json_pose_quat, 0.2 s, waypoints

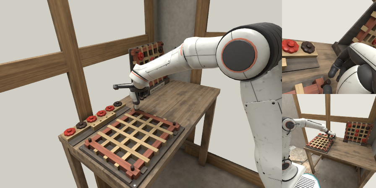R 688 -310 59, 9 -7 -99, 63 -77 11, 9, tips 24 45 155, 25 89 157, 9 62 105, -14 57 93, -30 56 83. Base. Camera 213 332 524, 50 -75 -44, -84 -53 -6
{"arm": {"position": [0.688, -0.310, 0.059], "rotation": [0.050, 0.939, 0.339, 0.028], "gripper": 0.009, "thumb": [0.024, 0.045, 0.155], "index": [0.025, 0.089, 0.157], "middle": [0.009, 0.062, 0.105], "ring": [-0.014, 0.057, 0.093], "little": [-0.030, 0.056, 0.083]}, "base": [0.000, 0.000, 0.000]}

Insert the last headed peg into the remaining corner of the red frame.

{"arm": {"position": [0.688, -0.310, 0.071], "rotation": [0.030, 0.940, 0.339, 0.018], "gripper": 0.002, "thumb": [0.024, 0.050, 0.155], "index": [0.025, 0.084, 0.157], "ring": [-0.014, 0.057, 0.094], "little": [-0.030, 0.055, 0.085]}}
